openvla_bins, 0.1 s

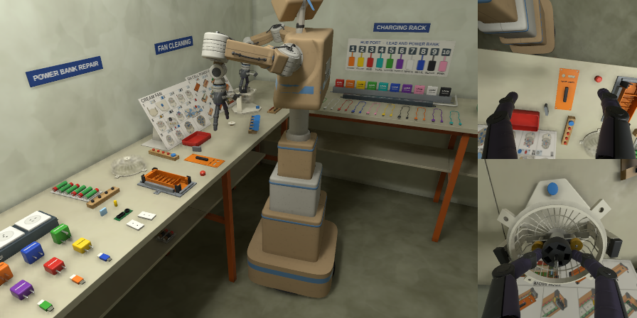R 30 -464 2226, -10 85 51, -46 42 -79, 42, tips 0 -31 146, 0 28 147. L -80 -172 1525, 3 89 46, -33 44 -83, 126, tips 0 75 146, 0 -74 147. Base. Camera 1587, -4 -89 -46

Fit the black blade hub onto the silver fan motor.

128 128 128 128 128 128 98 128 127 128 128 129 128 128 128 128 128 128 128 255 128 128 128 128 128 128 128 128 128
